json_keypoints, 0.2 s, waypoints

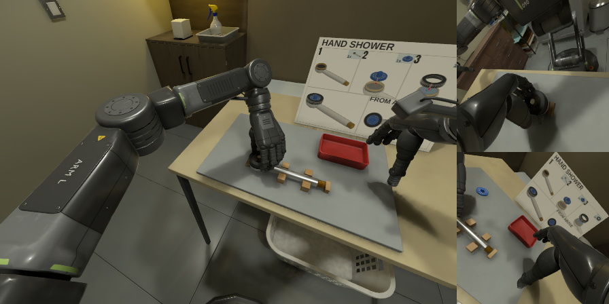R 491 -233 139, 0 0 -100, 100 0 0, 96, tips 15 -12 123, 21 106 124, 4 106 125, -13 107 122, -28 104 102. L 521 27 50, 0 1 -100, 85 53 0, 53, tips 14 -12 124, 21 -81 125, 4 -80 125, -12 -76 122, -28 -78 109. Base. Camera 172 19 429, 67 20 -71, 23 -97 -5
{"right": {"points": [490.9, -232.8, 259.3, 432.6, -232.6, 139.5, 548.6, -232.7, 139.2], "thumb": [15.0, -12.1, 123.1], "index": [21.1, 105.7, 124.2], "middle": [4.0, 106.3, 125.3], "ring": [-12.5, 106.7, 121.6], "little": [-28.1, 104.4, 102.2]}, "left": {"points": [521.3, 26.5, 169.5, 552.2, 46.5, 49.7, 490.4, 8.3, 49.4], "thumb": [14.2, -12.4, 124.3], "index": [21.1, -80.5, 125.0], "middle": [4.2, -79.8, 124.9], "ring": [-12.4, -76.0, 121.8], "little": [-28.0, -78.0, 109.4]}, "base": [0.0, 0.0, 0.000]}

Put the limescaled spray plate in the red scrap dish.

{"right": {"points": [490.8, -231.7, 259.7, 432.4, -231.7, 139.9, 548.4, -231.8, 139.5], "thumb": [14.9, -12.0, 123.1], "index": [21.1, 105.6, 124.3], "ring": [-12.6, 106.7, 121.6]}, "left": {"points": [521.0, 28.1, 170.4, 534.6, 53.2, 50.4, 506.7, 3.5, 50.4], "thumb": [18.4, -47.4, 115.5], "index": [20.3, -59.8, 121.7], "middle": [3.8, -69.2, 123.2], "ring": [-12.4, -74.2, 121.8], "little": [-27.5, -76.2, 109.4]}, "base": [-0.1, 0.0, 0.000]}
